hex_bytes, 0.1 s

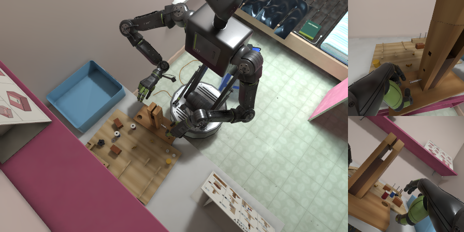R -169 1164 560, -44 64 -63, -37 -77 -53, 66, tips 15 6 125, 24 87 126, 6 88 126, -10 40 66, -21 39 60. L -20 1206 389, -51 80 33, 55 0 84, 11, tips 17 -28 107, 18 -66 108, 6 -43 74, -10 -41 66, -21 -39 59. Base. Camera 1261, 1 93 36, 100 -1 0

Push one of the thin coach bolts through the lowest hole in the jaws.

8008008008008008004EF8008008008008008008008008008008008008008008008218268407F77FD813E17800800800800800800800800800800800800800800800800800800
